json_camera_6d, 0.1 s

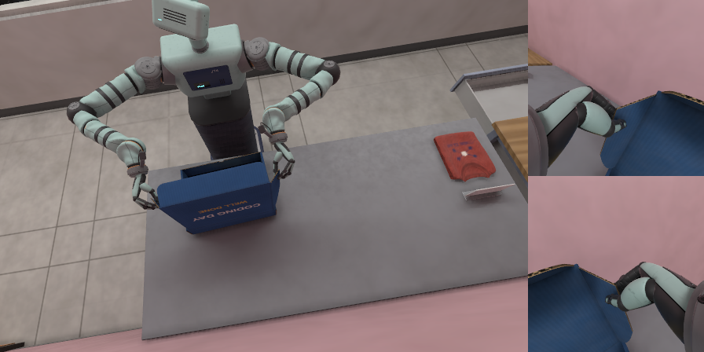R -360 94 846, 78 60 20, -53 79 -31, 0, tips 13 35 104, 17 46 106, 4 46 105. L 47 -1 860, -39 91 14, -88 -41 24, 0, tips 13 -34 103, 14 -45 105, 4 -46 104. Base. Camera 1889, -6 -40 -92
{"right": {"position": [-0.360, 0.094, 0.846], "rotation": [0.345, -0.138, -0.928, -0.526, 0.791, -0.313], "gripper": 0.000, "thumb": [0.013, 0.035, 0.104], "index": [0.017, 0.046, 0.106], "middle": [0.004, 0.046, 0.105]}, "left": {"position": [0.047, -0.001, 0.860], "rotation": [-0.274, 0.031, -0.961, -0.881, -0.409, 0.238], "gripper": 0.000, "thumb": [0.013, -0.034, 0.103], "index": [0.014, -0.045, 0.105], "middle": [0.004, -0.046, 0.104]}, "base": [0.000, 0.000, 0.000]}

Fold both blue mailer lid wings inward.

{"right": {"position": [-0.352, 0.089, 0.848], "rotation": [0.343, -0.123, -0.931, -0.538, 0.787, -0.302], "gripper": 0.000, "thumb": [0.017, 0.049, 0.098], "index": [0.017, 0.032, 0.100], "middle": [0.004, 0.042, 0.103]}, "left": {"position": [0.035, -0.003, 0.863], "rotation": [-0.283, 0.032, -0.959, -0.872, -0.426, 0.243], "gripper": 0.000, "thumb": [0.019, -0.046, 0.099], "index": [0.016, -0.031, 0.100], "middle": [0.003, -0.042, 0.102]}, "base": [0.000, 0.000, 0.000]}
